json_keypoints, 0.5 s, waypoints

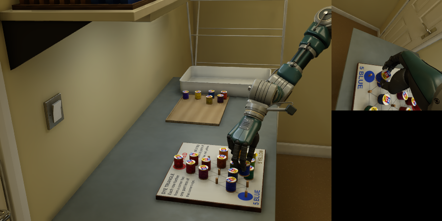R 710 -87 119, 4 -1 -100, 100 8 4, 25, tips 14 27 124, 23 67 125, 6 67 125, -10 43 56, -22 42 51. Base. Camera 1589 511 708, -64 -68 -37, -72 69 -4
{"arm": {"points": [704.6, -85.9, 238.5, 687.4, -88.6, 117.7, 731.9, -85.0, 119.5], "thumb": [13.8, 27.0, 123.7], "index": [23.4, 66.9, 125.4], "middle": [6.3, 66.5, 125.3], "ring": [-10.1, 43.1, 55.9], "little": [-21.8, 42.4, 51.3]}, "base": [0.0, 0.0, 0.000]}

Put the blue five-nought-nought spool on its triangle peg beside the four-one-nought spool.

{"arm": {"points": [717.0, -67.7, 235.6, 707.9, -69.7, 115.0, 737.8, -66.0, 116.5], "thumb": [15.8, 40.0, 120.8], "index": [22.5, 60.0, 123.4], "middle": [6.2, 60.1, 123.2], "ring": [-10.2, 43.4, 55.7], "little": [-21.2, 41.5, 52.1]}, "base": [0.1, 0.0, 0.000]}
